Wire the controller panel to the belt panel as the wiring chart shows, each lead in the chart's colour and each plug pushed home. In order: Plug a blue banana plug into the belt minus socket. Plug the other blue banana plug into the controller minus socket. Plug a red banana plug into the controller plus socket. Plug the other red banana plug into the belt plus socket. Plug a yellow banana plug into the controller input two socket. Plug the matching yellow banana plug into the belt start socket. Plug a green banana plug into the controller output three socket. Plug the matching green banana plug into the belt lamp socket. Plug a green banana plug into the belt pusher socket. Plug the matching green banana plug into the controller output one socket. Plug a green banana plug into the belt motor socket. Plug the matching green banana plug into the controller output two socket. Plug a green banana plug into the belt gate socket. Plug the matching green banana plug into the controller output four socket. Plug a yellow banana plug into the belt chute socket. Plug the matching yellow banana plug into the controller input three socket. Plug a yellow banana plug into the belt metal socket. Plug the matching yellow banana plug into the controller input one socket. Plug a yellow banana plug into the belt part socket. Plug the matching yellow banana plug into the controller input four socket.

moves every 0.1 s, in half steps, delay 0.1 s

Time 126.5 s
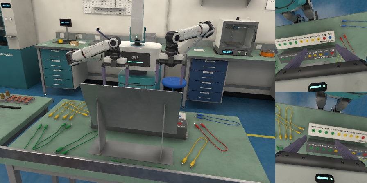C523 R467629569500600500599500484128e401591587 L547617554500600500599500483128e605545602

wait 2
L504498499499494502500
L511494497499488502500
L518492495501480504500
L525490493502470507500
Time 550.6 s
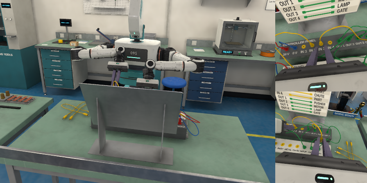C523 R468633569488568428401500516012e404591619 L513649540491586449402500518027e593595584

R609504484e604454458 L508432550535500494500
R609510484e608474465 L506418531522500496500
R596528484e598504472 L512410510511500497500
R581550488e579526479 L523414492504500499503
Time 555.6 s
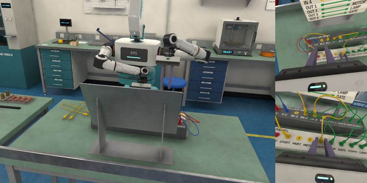C523 R503667565488568428401500516027e439603608 L541617536494595471402500518030e603584592

R502486515511500497500
R506476529522500496500
R508466544531500494500 L498500501
R509460555540502493500 L486500506499506502500
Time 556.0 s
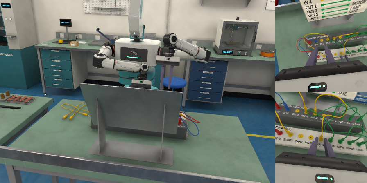C523 R504663570490576436401500516027e437601608 L541617536494595471402500518030e603584592

R509456561546502493500 L467498513499514504500
R509450563549502489500e491480502 L437496523500526508500e495498496
R503444559546506486506e484464504 L411494534499536512500e484500489
R484432539531518480500e465462506 L394494540497542516500
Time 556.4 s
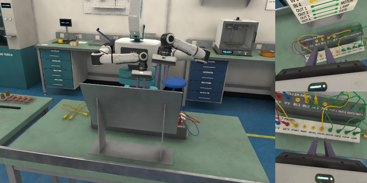C523 R506653583495594466402501518027e435597608 L530617540486595471405495532030e601584591

R462424516516532475500e437450515 L387494544495544517500
R437438496507542471500e407464525 L385492545492544519500
R415458483503546470497 L386490546491546518500
R396478478503548468500 L387490544489544518500
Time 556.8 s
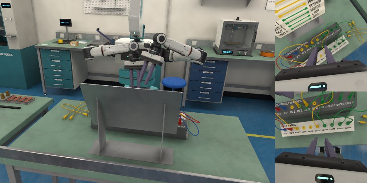C523 R496638585507597476411517542033e421588611 L506615549465590475422487561030e595585587

R386494475503550468500 L385492543488544519500
R384500476505550468500 L385492543486542521500
R384500476508550467500 L387490544483542522500
R383498474510548467500 L388490546481540522500
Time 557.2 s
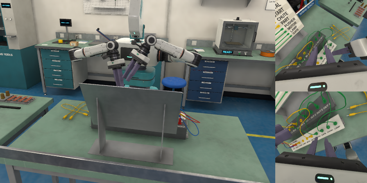C523 R468636579524593473445536575031e389598629 L478613560444581481452487587030e584588581

R383498474511548468500e427544585 L389488545481538522500
R385500474514546467500e440538584 L393488544479536521500
R388506477516546467500 L401490540479534521500
R398522478516544467500 L424492532485526516500
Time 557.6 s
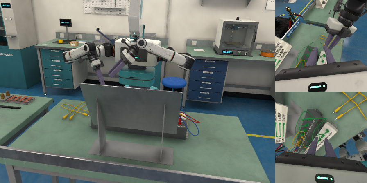C523 R446636574536589472479537590031e377605643 L457611568430570487477495597030e575591578

R414546481516542467500 L453496519490516512500
R430572484518542466500 L477496508
R443592488522542467500 L493500502499502504500
R449602489524540467500
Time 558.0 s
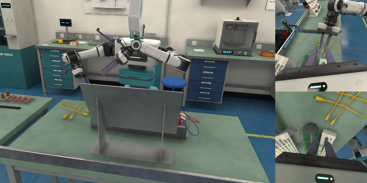C523 R428648570549582470518524595031e371611658 L447610572424564490487500599030e568594577

R455600489522536467500 L502500499500500500500
R465576492517528476500
R476548495511518484500
R490524497504510493500
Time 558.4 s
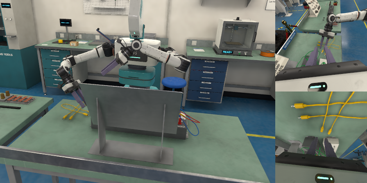C523 R419667568559575470544503590031e371619663 L447610572424564490487500599030e569594577

R496510499502504499500
hold
R500500500500500500500
hold
hold
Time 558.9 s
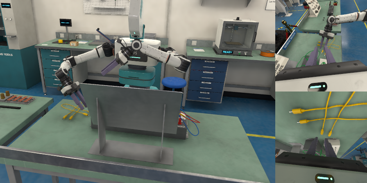C523 R418669568559574469546500589031e371620664 L447610572424564490487500599030e569594577

R500508500
R498520501
R497532503
R498538501
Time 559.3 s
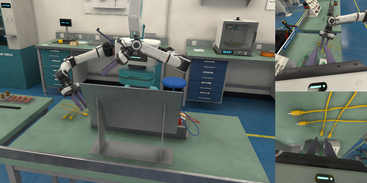C523 R418672568559574469546500589031e371621664 L447610572424564490487500599030e569594577

R498538501
R498532501
R500520500
R500510500
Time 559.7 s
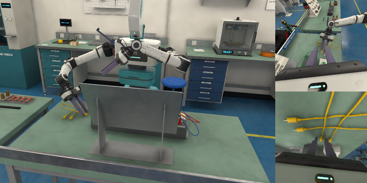C523 R418680569559574469546500589031e372624664 L447610572424564490487500599030e569594577

R500504500
R500502500500500500470
hold
hold
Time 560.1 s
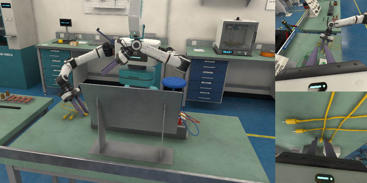C523 R418680569559574469546500589031e372624664 L447610572424564490487500599030e569594577

hold
hold
hold
R500496500
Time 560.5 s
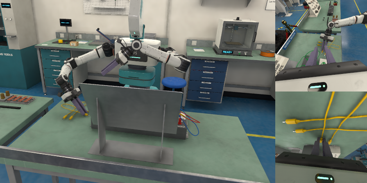C523 R418680569559574469546500589013e372624664 L447610572424564490487500599030e569594577

R500486500
R500470500
R501442498496504499500
R502416494492506500500
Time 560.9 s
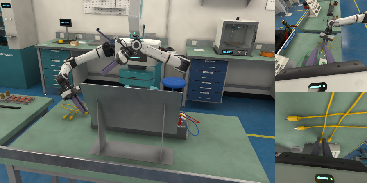C523 R418676569559574468547500588013e371623664 L447610572424564490487500599030e569594577

R503394488488508499500
R505382485482512497500
R505378483478516496500
R508376481476516495500 L500500500500500500540
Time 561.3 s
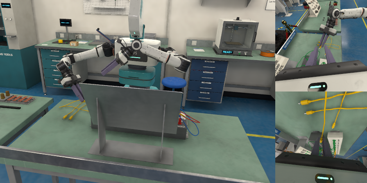C523 R418652566557569455554510584013e368616669 L447610572424564490487500599030e569594577

R506374481476516495500 L500500500500500500540
R506372481478516496500 L500500500500500500540
R506372481478516496500 L500500500500500500540
R503374482476516497500 L500500500500500500540
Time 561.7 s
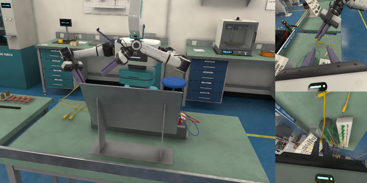C523 R420624562552559438565521573013e366610672 L447610572424564491487500599060e569594577

R503374482476516497500 L500500500500500500539
R505374485478516496500
R504378487482512497500
R503384490486508498500
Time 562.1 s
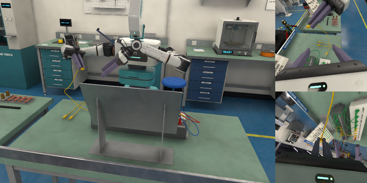C523 R420597558544546423573531561013e366605671 L447610572424564491487500599109e569594577

R502392494492506498500e506464464
R501400498496504499500e511458464
R500412500
R500426500
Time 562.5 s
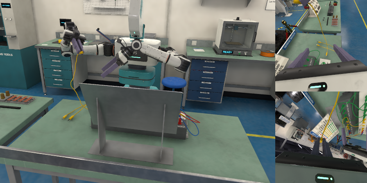C523 R421573557542541419576533556012e368597663 L447610572424564491487500599109e569594577

R501444498
R500460500
R500468500
R500472500
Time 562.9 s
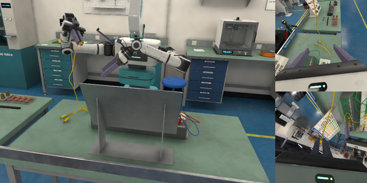C523 R421562557542542419576533556012e370591657 L447610572424564491487500599109e569594577

R500472500
R500470500
R500464500
R500456500
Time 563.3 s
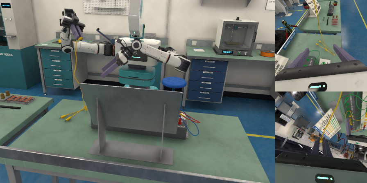C523 R421555557542541419576533556012e372587654 L447610572424564491487500599109e569594577

R500444500
R500434500
R500430500
R500434500
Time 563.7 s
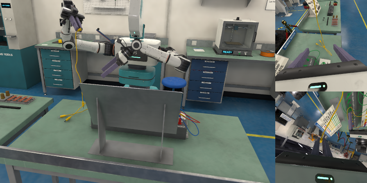C523 R420543557542542420575533557012e376579649 L447610572424564490487500599109e569594577

R500450500
R500468500
R500484500
R500492500
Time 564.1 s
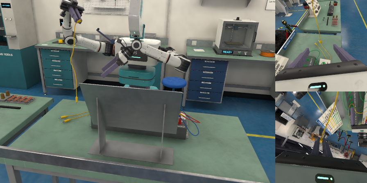C523 R421533557542541419576533556012e381571646 L447610572424564491487500599109e569594577

hold
hold
hold
hold
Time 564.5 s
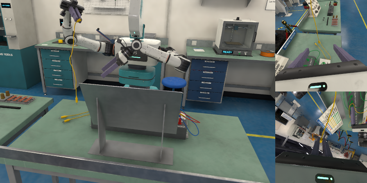C523 R421533557542541419576533556012e381570646 L447610572424564491487500599109e569594577

hold
hold
hold
hold
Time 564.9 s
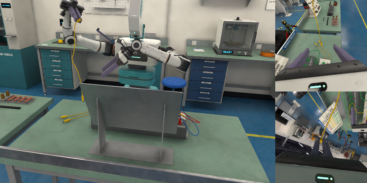C523 R421533557542541419576533556012e381570646 L447610572424564491487500599109e569594577

hold
hold
hold
hold
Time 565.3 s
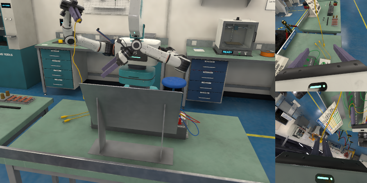C523 R421533557542541419576533556012e381570646 L447610572424564491487500599109e569594577

hold
hold
hold
hold
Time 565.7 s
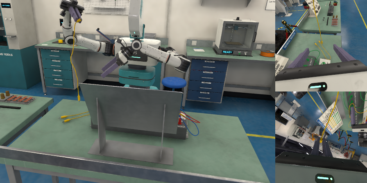C523 R421533557542541419576533556013e381570646 L447610572424564491487500599109e569594577

hold
hold
hold
hold
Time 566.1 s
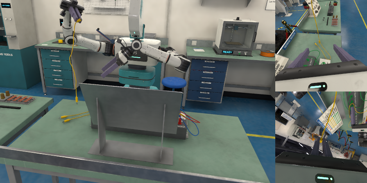C523 R421533557542541419576533556013e381570646 L447610572424564491487500599109e569594577

hold
hold
hold
hold
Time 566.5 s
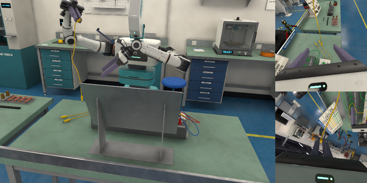C523 R421533557542541419576533556013e381570646 L447610572424564491487500599109e569594577

hold
hold
hold
hold
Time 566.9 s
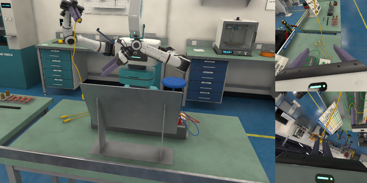C523 R421533557542541419576533556013e381570646 L447610572424564491487500599109e569594577

hold
hold
hold
hold
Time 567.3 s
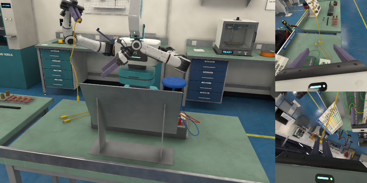C523 R421533557542541419576533556013e381570646 L447610572424564491487500599109e569594577

hold
hold
hold
hold
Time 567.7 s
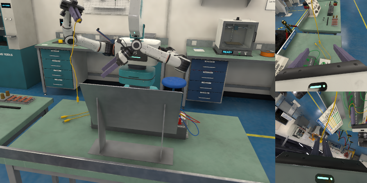C523 R421533557542541419576533556013e381570646 L447610572424564491487500599109e569594577

hold
hold
hold
hold
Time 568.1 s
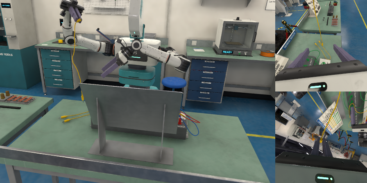C523 R421533557542541419576533556013e381570646 L447610572424564491487500599109e569594577

hold
hold
hold
hold
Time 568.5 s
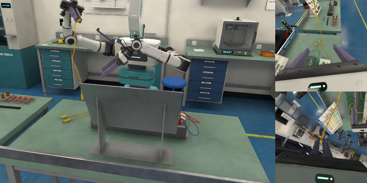C523 R421533557542541419576533556013e381570646 L447610572424564491487500599109e569594577

hold
hold
hold
hold
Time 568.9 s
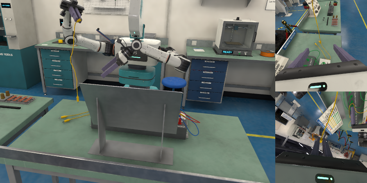C523 R421533557542541419576533556013e381570646 L447610572424564491487500599109e569594577

hold
hold
hold
hold
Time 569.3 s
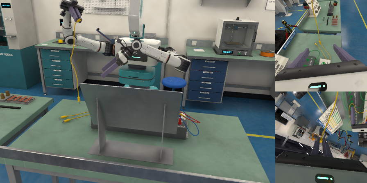C523 R421533557542541419576533556013e381570646 L447610572424564491487500599109e569594577

hold
hold
hold
hold
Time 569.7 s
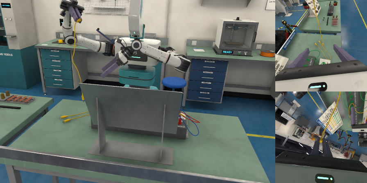C523 R421533557542541419576533556013e381570646 L447610572424564491487500599109e569594577

hold
hold
hold
hold
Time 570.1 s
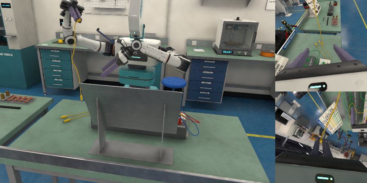C523 R421533557542541419576533556013e381570646 L447610572424564491487500599109e569594577

hold
hold
hold
hold
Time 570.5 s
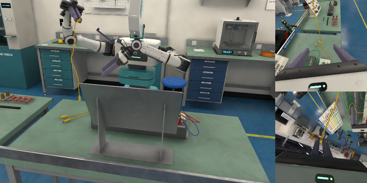C523 R421533557542541419576533556013e381570646 L447610572424564491487500599109e569594577

hold
L486494506500490500500
L468486511500480500500
L444476519499466498500
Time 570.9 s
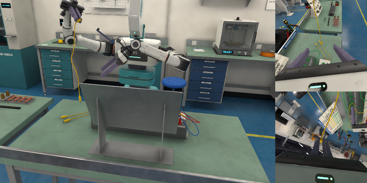C523 R421533557542541419576533556013e381570646 L445609573424564487482500598109e567593577

L425470522499454498500
L413470514500458500500
L409476496499466502500
L410486474499480502500
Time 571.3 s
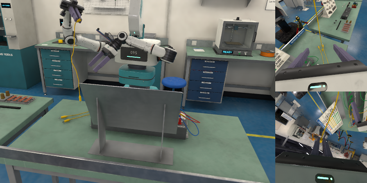C523 R420533557542541419576533556013e381570646 L428603576432565466455500589109e547581579

L410494457
L414500452
L421502458499500502460
R500500500 L436504477498500501460
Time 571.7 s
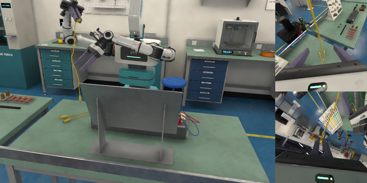C523 R421533557542541419576533556013e381570646 L407602566434565462449500586109e524579587

L452506499498500501460
L468506516
L480510525499500502460
L483512530500500500460
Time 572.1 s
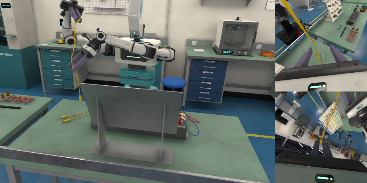C523 R421533557542541419576533556013e381570646 L399604569434564461449500586069e517579591

L483516528500500500460
L489528524500502500460
L495540515500502500460
L500548506500500500469
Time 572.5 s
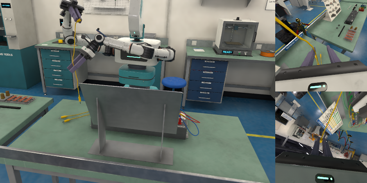C523 R421533557542541419576533556013e381570646 L397608574434564461450500586040e515580592

L501556504
L503556503
L503556503
L503558503
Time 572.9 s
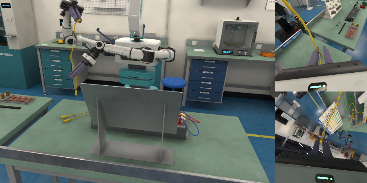C523 R421533557542541419576533556013e381570646 L397622574434564461450500586020e516587590

L503558503
L503558503
L504556501500500500519
L506552500
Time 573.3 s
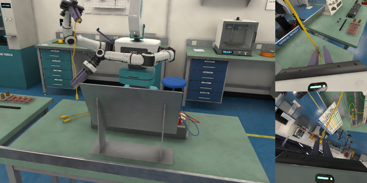C523 R421533557542541419576533556013e381570646 L398633575434564461449500586020e516592588

L507546496e506516495
L512532487
L516518480
L519510477
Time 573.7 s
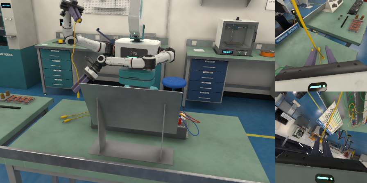C523 R421533557542541419576533556013e382571646 L401642572434564461450500586039e519597586

L520508475
L519504478
L516502482
L513502485
